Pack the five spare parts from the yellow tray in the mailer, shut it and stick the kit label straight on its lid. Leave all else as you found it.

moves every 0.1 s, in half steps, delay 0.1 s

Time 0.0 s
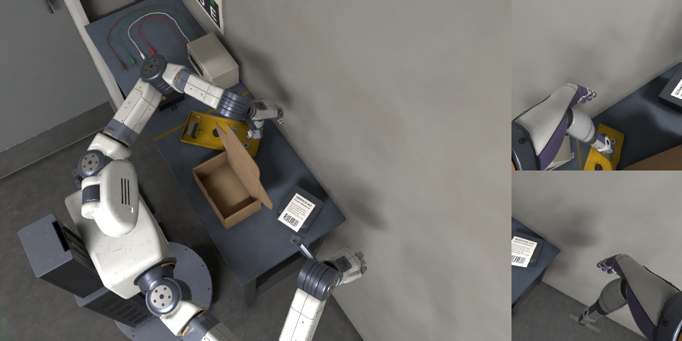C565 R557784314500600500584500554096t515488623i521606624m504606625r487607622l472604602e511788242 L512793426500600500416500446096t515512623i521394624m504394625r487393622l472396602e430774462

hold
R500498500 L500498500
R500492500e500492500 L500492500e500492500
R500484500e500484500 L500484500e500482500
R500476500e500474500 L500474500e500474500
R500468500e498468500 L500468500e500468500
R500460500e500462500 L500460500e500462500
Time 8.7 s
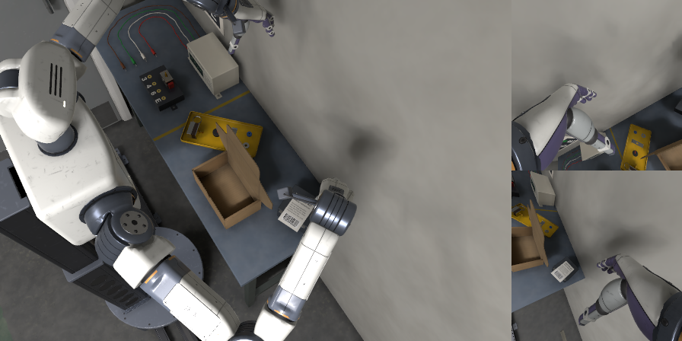C565 R543749341496599491531510595096t515488623i521606624m504606625r487607622l472604602e500733261 L500714444500600500416500446096t515512623i521394624m504394625r487393622l472396602e419695480

R486568496504476503500e480532487
R485566492504478501500e476534486
R484562487504480501500e474534486
R484560485506482501500e472530483
R484558485506484501500e472526483
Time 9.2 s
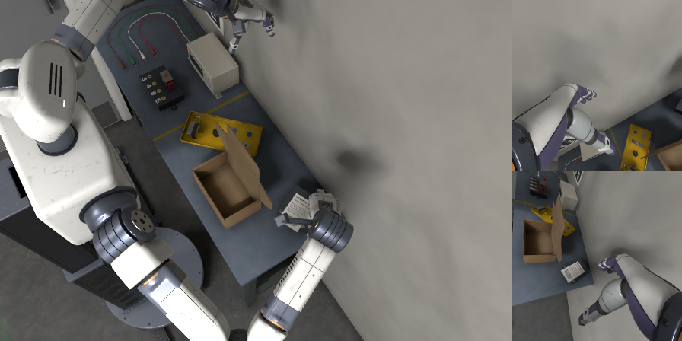C565 R538767339496600495510506599096t515488623i521606624m504606625r487607622l472604602e493741257 L500714444500600500416500446096t515512623i521394624m504394625r487393622l472396602e419695480

R482556483504484499500e472522483
R485550481504486499500e472520483
R485546481504488499500e472518483
R485542479504488499500e474514486
R485540479502490498500e474512486
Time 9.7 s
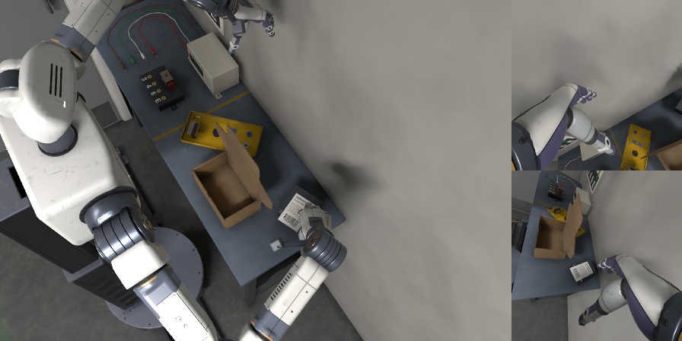C565 R535779334497600498499502600096t515488623i521606624m504606625r487607622l472604602e486747253 L500714444500600500416500446096t515512623i521394624m504394625r487393622l472396602e419695480

R487536480502492498500
R487532482502492498500
R488526484502492498500
R490522486500494498500
R492518487500496498500e487498490
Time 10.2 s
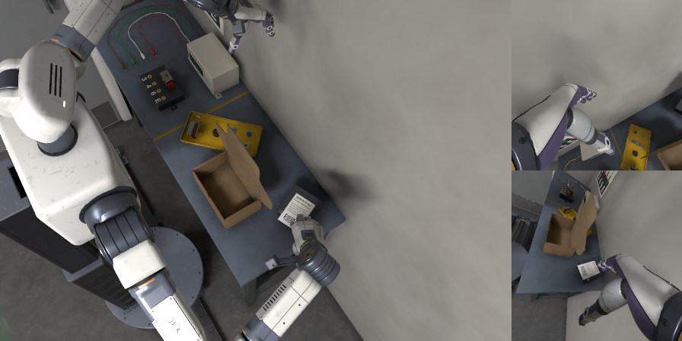C565 R531787330499600500492500600096t515488623i521606624m504606625r487607622l472604602e480749250 L500714444500600500416500446096t515512623i521394624m504394625r487393622l472396602e418695480

R494514489e489496490
R497510493500498498500e495496495
R499506496
R498502498
hold
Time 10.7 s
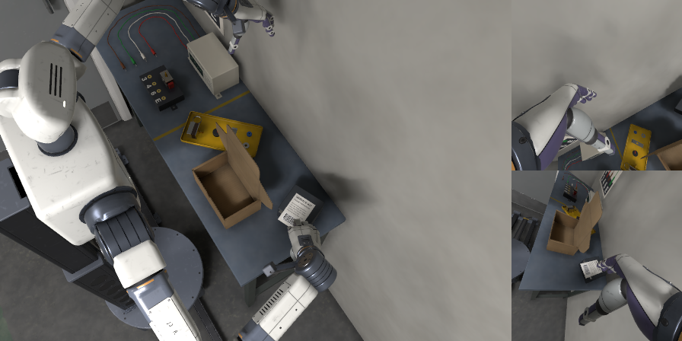C565 R531789328500600500491500600096t515488623i521606624m504606625r487607622l472604602e479748248 L500714444500600500416500446096t515512623i521394624m504394625r487393622l472396602e419695480

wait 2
E505505
E521523
E542546
E554558
E546550
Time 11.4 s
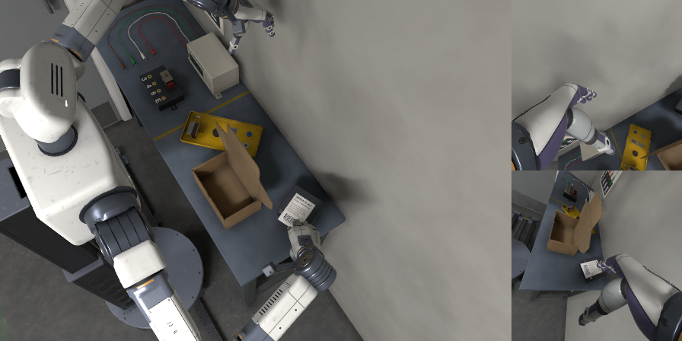C565 R531789328500600500491500600096t515488623i521606624m504606625r487607622l472604602e479748248 L500714444500600500416500446096t515512623i521394624m504394625r487393622l472396602e419695480

hold
hold
hold
hold
hold
